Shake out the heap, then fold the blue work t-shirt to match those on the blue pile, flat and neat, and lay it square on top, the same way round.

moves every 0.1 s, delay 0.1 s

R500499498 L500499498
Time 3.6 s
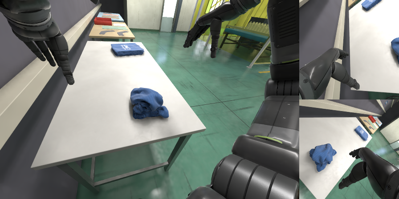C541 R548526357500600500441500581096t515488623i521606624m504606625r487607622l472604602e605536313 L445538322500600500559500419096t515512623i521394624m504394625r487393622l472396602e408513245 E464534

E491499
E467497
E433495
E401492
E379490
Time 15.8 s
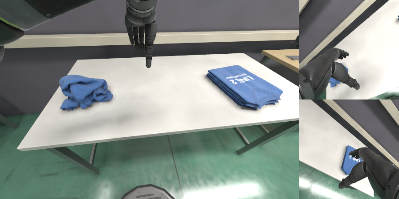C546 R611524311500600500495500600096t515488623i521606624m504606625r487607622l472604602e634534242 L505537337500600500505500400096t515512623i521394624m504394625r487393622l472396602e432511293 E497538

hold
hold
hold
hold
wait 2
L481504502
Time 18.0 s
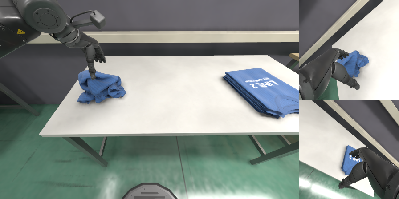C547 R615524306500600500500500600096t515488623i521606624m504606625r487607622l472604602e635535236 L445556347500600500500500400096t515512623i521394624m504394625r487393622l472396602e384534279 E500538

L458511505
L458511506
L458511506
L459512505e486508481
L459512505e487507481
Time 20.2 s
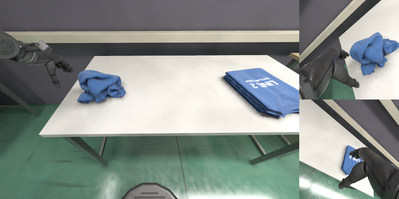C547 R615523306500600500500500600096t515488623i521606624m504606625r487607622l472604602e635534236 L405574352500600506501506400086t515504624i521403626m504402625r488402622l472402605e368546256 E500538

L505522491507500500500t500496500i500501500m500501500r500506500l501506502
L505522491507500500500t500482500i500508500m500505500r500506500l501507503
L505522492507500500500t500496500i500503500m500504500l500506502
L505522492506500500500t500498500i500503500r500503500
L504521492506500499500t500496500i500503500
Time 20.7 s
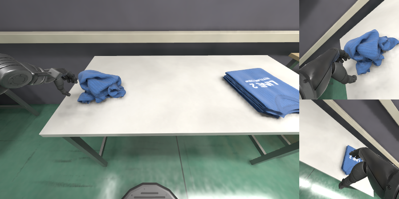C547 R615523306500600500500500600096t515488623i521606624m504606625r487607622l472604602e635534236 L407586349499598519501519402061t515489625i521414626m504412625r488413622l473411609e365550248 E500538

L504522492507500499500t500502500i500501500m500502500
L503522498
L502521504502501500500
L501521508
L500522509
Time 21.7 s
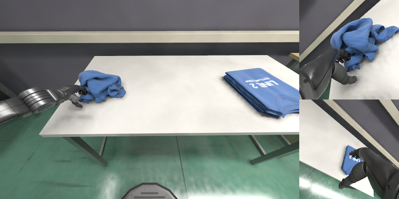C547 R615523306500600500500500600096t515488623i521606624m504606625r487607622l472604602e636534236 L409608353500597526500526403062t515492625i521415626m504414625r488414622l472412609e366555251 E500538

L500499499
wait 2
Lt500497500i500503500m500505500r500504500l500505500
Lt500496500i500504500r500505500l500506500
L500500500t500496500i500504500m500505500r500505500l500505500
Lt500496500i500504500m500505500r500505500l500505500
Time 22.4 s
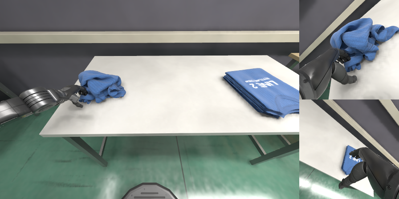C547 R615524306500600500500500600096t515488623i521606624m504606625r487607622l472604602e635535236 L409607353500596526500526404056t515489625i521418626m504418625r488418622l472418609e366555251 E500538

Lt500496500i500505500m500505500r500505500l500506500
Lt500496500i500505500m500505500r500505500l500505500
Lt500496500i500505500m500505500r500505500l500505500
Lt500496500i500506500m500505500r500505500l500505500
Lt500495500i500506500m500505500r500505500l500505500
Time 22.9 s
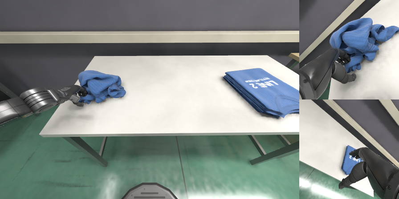C547 R615524306500600500500500600096t515488623i521606624m504606625r487607622l472604602e635535236 L409608353500596526500526404043t515483625i521425626m504426625r488425622l472426609e366555251 E500538

Lt500495500i500506500m500505500r500505500l500505500
Lt500495500i500506500m500505500r500505500l500505500
Lt500495500i500507500m500505500r500505500l500505500
Lt500495500i500507500m500506500r500505500l500505500
Lt500494500i500507500m500506500r500505500l501505500
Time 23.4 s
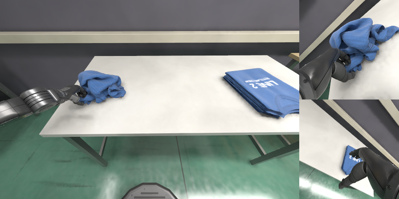C547 R615524306500600500500500600096t515488623i521606624m504606625r487607622l472604602e635535236 L409608353500596526500526404027t515476625i521434626m504434626r488433622l472434609e366555251 E500538

Lt500494500i500508500m500506500r500505500l501505500
Lt500494499i500508499m500506499r500505500l500505500
Lt500494500i500508499m500506500r500505500l500505500
Lt499495500i500508499m500505500r500505500l500505500
Lt499495500m500505500r500505500l500505500
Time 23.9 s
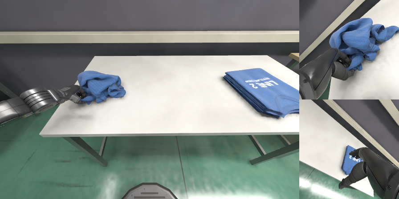C547 R615524306500600500500500600096t515488623i521606624m504606625r487607622l472604602e635535236 L409608353500596526500526404009t515468625i521445626m504443626r488441622l472442609e366555251 E500538

Lt500493500i500507499m500506500r500505500l500505500
Lt500492499i500507498m500506499r500505500l500505500
Lm500506499r500505500l500505500
Lt501489497m500503498r500506500
Lt503472490i498515494m500507496
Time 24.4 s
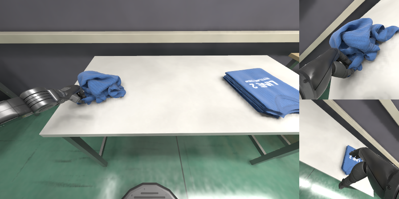C547 R615524306500600500500500600096t515488623i521606624m504606625r487607622l472604602e635535236 L409608353500596526500526404004t515467626i522448626m504449626r488449622l472450609e366555251 E500538

Lt505459479i497523489m501511493
Lt506454474i496527487m501513493
Li497528486
hold
L499500500m502514493
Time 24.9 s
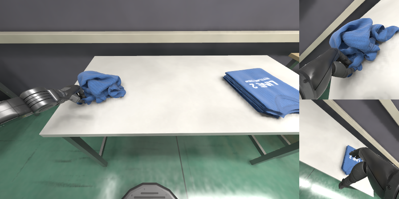C547 R615524306500600500500500600096t515488623i521606624m504606625r487607622l472604602e635535236 L409608353500596526500526404001t515464625i521447626m503448626r487452622l472451609e366555251 E500538

Lt507454474i497528486m503515493
L500501500
L500501500m501515492
Lt507452473i496529485
L499501500m503515492
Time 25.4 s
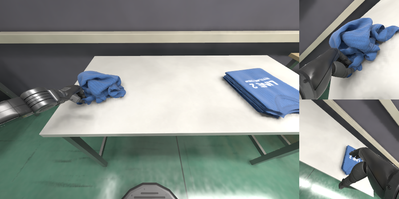C547 R615524306500600500500500600096t515488623i521606624m504606625r487607622l472604602e635535236 L409608353500596526500526404001t515464625i522448626m504448627r488453622l472451609e366555251 E500538

hold
L500501501
hold
hold
L499501500
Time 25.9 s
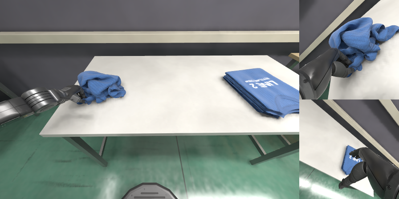C547 R615524306500600500500500600096t515488623i521606624m504606625r487607622l472604602e635535236 L409608353500596526500526404001t515464625i522448626m503448627r488453622l472451609e366555251 E500538

hold
L500501501
L500502501
hold
hold
L499502500
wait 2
L502485500501499500500
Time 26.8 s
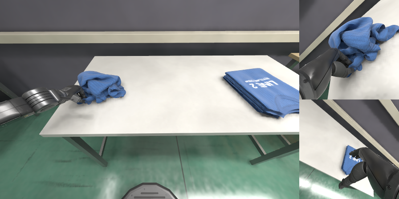C547 R615524306500600500500500600096t515488623i521606624m504606625r487607622l472604602e635535236 L409609354500596526500526404001t515464625i522448626m503448627r488453622l472451609e366555252 E500538

L504468500502499500500
L505460500503500500500
L506459499503501500500
L505459499503500500500
L506459499503500500500
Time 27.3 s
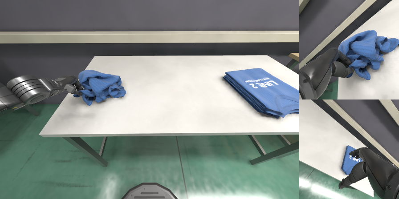C547 R615523306500600500500500600096t515488623i521606624m504606625r487607622l472604602e635535236 L412589354500595531501531405001t515464625i522448626m503448627r488453622l472451609e366552251 E500538

L506460499503500500500
L508461499504501500500
L513463500505501500500
L518465501506502500500
L519466501507502499500e504491509
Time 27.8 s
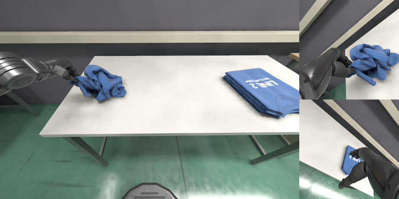C547 R615523306500600500500500600096t515488623i521606624m504606625r487607622l472604602e635534236 L418569354500592539499539408001t515464625i522448626m503448627r488453622l472451609e367549253 E500538

L520466501507502499500
L520465500507502499500
L520466501507503499500
L519466501507503499500
L519466501507502500500
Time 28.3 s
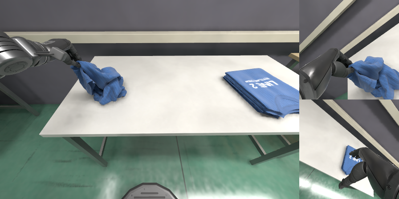C547 R615524306500600500500500600096t515488623i521606624m504606625r487607622l472604602e635535236 L429551356504586550496550414001t515464625i522447626m503448627r488453622l472451609e369544259 E500538

L520465501507502500500
L520466500507502499500
L519466500507502499500
L519466501507502499500e508488512
L519465501507503499500e509487512
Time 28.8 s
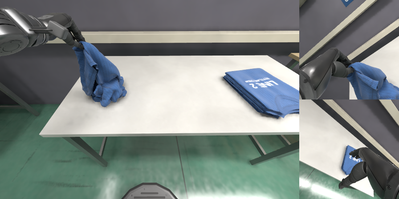C547 R615524306500600500500500600096t515488623i521606624m504606625r487607622l472604602e635535236 L440532357507579561493561421001t515464625i522447626m503448627r488453622l472451609e374539266 E500538

L520466501507503499500e510486512
L520467500507502499500e511488513
L519466500508502499500
L519466500508502499500
L519465501507502499500
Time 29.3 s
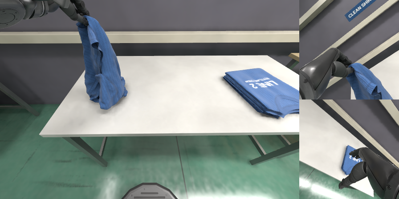C547 R615524306500600500500500600096t515488623i521606624m504606625r487607622l472604602e635535236 L451514358511570570491571430001t515464625i522447626m503447627r488453622l472451609e380532273 E500538

L519466501507502500500
L517468500507502500500
L510480499
L502492499502501499500
hold
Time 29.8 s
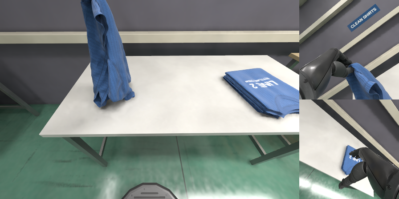C547 R615524306500600500500500600096t515488623i521606624m504606625r487607622l472604602e635535236 L458501359513564576489577437001t515463625i522447626m503447628r488453622l472451609e385527278 E500538

hold
hold
hold
L499499498
hold
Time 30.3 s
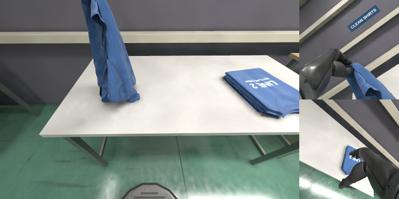C547 R615524306500600500500500600096t515488623i521606624m504606625r487607622l472604602e635535236 L458501359513564576489577437001t515463625i522447626m503447628r488453622l472451609e385528278 E500538

hold
hold
hold
R499496498 L498496498
R499491497e500496502 L498491497e501494499
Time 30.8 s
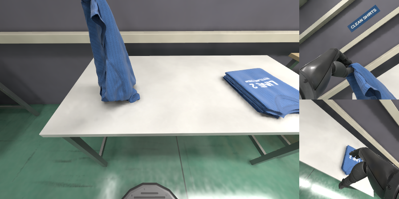C547 R615523306500600500500500600096t515488623i521606624m504606625r487607622l472604602e635534236 L458501359513564576489577437001t515463625i522447626m503447628r488453622l472451609e385527278 E500538

R499485497501500500500e500491502 L499484496e502489498
R499481497e500485501 L499479496501500500500e503484498
R499477497e499480501 L499476497e503481497
R498473499e498476503 L499473498e504478497
R499473499e498476503 L499474499e504479498
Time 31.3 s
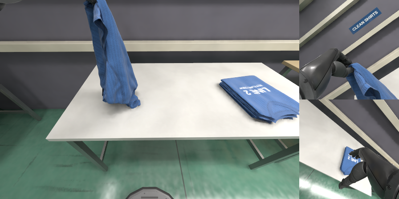C544 R615524311500600501500499600096t515488623i521606624m504606625r487607622l472604602e635537244 L458501364513564576489577437001t515463625i522447626m503447628r488453622l472451609e387530283 E500538

R499475500e498477501 L498475500e503478497
R499479499e499480499 L499479499e502480496
R499481499e499482500 L499481499e502482497
R499481499e499483500 L499482499e502483498
R499481500e499482500 L499482499e501483498
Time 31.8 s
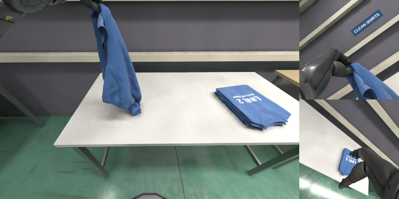C541 R615524317500600500500500600096t515488623i521606624m504606625r487607622l472604602e634538250 L458502369513564576489577437001t515463625i522447626m503447628r488453622l472451609e388531286 E500538

R499479500e499480500 L498480500e502480497
R498480500e499481500 L498480500e502481498
R498482499e499483500 L498482499e502482499
R499480499e499482501 L499480499e502481498
R499480500e499483502 L499481500e502482499
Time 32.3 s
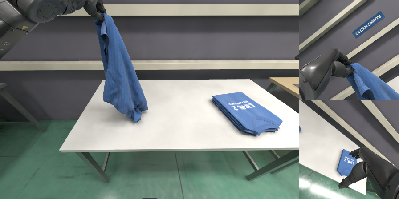C539 R615526321500600500500500600096t515488623i521606624m504606625r487607622l472604602e633539254 L458503374513564576489577437001t515463625i522447626m503447628r488453622l472451609e389533289 E500538

R499480500e499482503 L499480500e502481499
R499480500e499481501 L499480500e501480499
R499479500e499481502 L499480500e501480499
R498478500e498480504 L498478500e502479500
R498479500e498482504 L498479499e502481500
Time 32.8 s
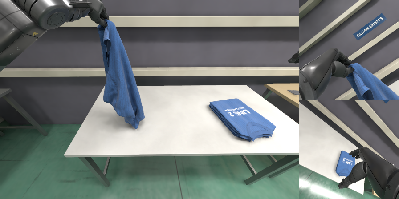C538 R615527324500600500500500600096t515488623i521606624m504606625r487607622l472604602e633542258 L458505377513564576489577437001t515463625i522447626m503447628r488453622l472451609e390534292 E500538

R499482499499500500500e498485505 L498483499e501484501
R499486499e500487502 L499486499e500485500
R498490500e500491501 L499490499500500500500e500489501
R499495499e500499502
Re499503504
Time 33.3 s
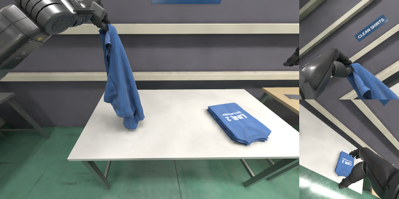C537 R615530325499600499500501600096t515488623i521606624m504606625r487607622l472604602e632544260 L458508378513564576489577437001t515463625i522447626m503447628r488453622l472451609e390537292 E500538

hold
hold
hold
hold
hold
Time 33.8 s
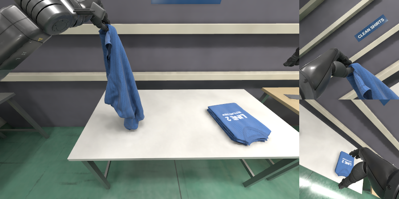C538 R615529325500600500500500600096t515488623i521606624m504606625r487607622l472604602e632545261 L458507378513564576489577437001t515463625i522447626m503447628r488453622l472451609e390536293 E500538

L503484498503501499500
L507469497506502498500
L509462496508502497500
R499498498 L509464496509502497500
L509464496509502498500
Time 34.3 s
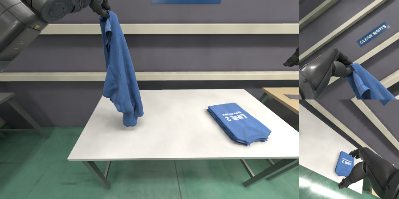C538 R615529325500600499500501600096t515488623i521606624m504606625r487607622l472604602e632544261 L462493378517555582490583446001t515463625i522447627m503447628r488453622l472451609e393532294 E500538

L508464497508502498500
L508464497508502498500
L508464496508502498500m503517490
L508464496508503497500
L508464497509503497500
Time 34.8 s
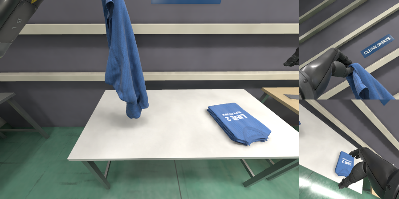C538 R615529325500600499500501600096t515488623i521606624m504606625r487607622l472604602e632544261 L468474377523543588491590458001t515463625i522447627m502447628r488453622l472451609e400526297 E500538

L508464497509502498500
L508465496508502498500
L508465496508502497500
L508465497508502497500
L508464497509502497500
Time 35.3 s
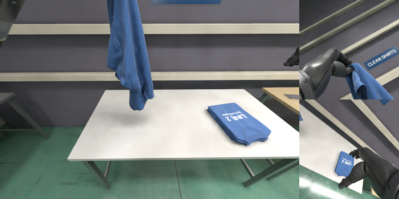C538 R615529325500600499500501600096t515488623i521606624m504606625r487607622l472604602e632544261 L473454377528528592493596472001t515463625i522446627m502447628r488453622l472451609e408519299 E500538

L508465497509502498500
L508464496509502498500
L508465496508502497500
L508465497508502497500
L507467497508502498500
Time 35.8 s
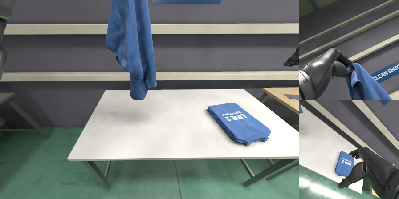C538 R615529325500600499500501600096t515488623i521606624m504606625r487607622l472604602e632544261 L479435376532514594496599487001t515463625i522446627m502446628r488453622l472451609e418512299 E500538

L504479497
L500492498502501499500
hold
L496499499501500499500
hold
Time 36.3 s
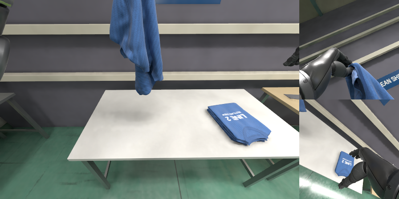C538 R614529325500600499500501600096t515488623i521606624m504606625r487607622l472604602e632544261 L480430376534509594497600491001t515463625i522446627m502446628r488453622l472451609e421510299 E500538

hold
hold
hold
L498498497
hold
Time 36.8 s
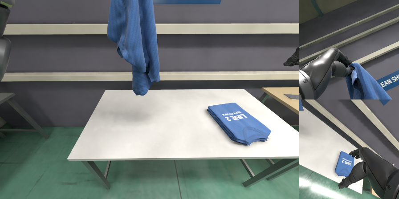C538 R615529325500600499500501600096t515488623i521606624m504606625r487607622l472604602e632544261 L480430376534509594497600492001t515463625i522446627m502446628r488453622l472451609e421510299 E500538

hold
L498498498
hold
hold
E501498
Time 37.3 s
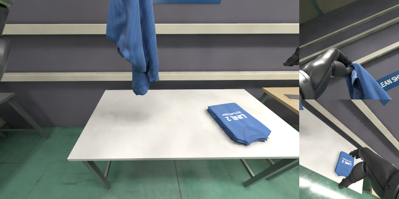C538 R615529325500600499500501600096t515488623i521606624m504606625r487607622l472604602e632544261 L480430376534509594497600492001t515463625i522446627m502446628r488453622l472451609e421510299 E500538

E502482
E504453
E506419
E508394
E508384
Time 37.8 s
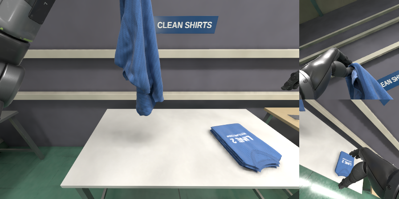C521 R617536320500600499502501600096t515488623i521606624m504606625r487607622l472604602e633551256 L484436374536509593497600492001t515463625i522446627m502446628r488453622l472451609e422516298 E501522

E508394
E506419
hold
hold
hold
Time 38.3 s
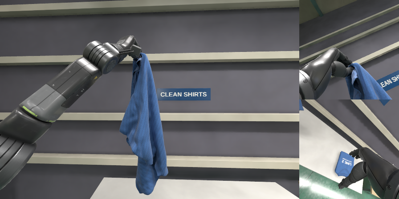C498 R619545317500600499505501600096t515488623i521606624m504606625r487607622l472604602e633560252 L488446374539509592497600492001t515463625i522446627m502446628r488453622l472451609e425525301 E503498

hold
hold
hold
hold
hold
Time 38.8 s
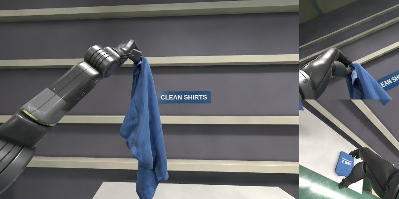C497 R620545317500600499505501600096t515488623i521606624m504606625r487607622l472604602e633560252 L488446374539509592497600492001t515463625i522446627m502446628r488453622l472451609e425526301 E503498

hold
hold
hold
hold
E500501
E500514
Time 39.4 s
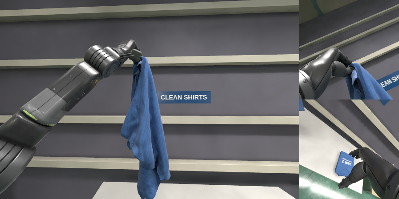C498 R620545317500600499505501600096t515488623i521606624m504606625r487607622l472604602e633560252 L488446374539509592497600492001t515463625i522446627m502446628r488453622l472451609e425526301 E503498

E500539
E500563
E500572
E500558
hold
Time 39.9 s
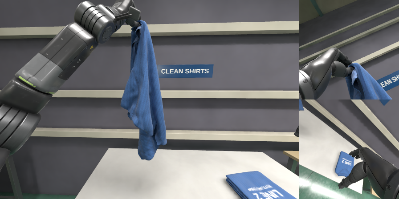C514 R620539316500600499505501600096t515488623i521606624m504606625r487607622l472604602e633554251 L488439374539509592497600492001t515463625i522446627m502446628r488453622l472451609e425519300 E503514

hold
hold
hold
hold
hold
